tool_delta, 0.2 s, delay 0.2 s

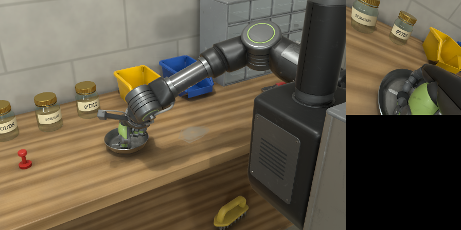R -149 568 866, -24 97 -3, -12 0 99, 8, tips 19 33 98, 22 64 98, 6 51 63, -12 47 57, -25 45 52. Camera 575, -1 49 87, 100 2 0

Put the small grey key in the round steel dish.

R500500500500500500499t500500499i500500499m500500500r500500500l500500500
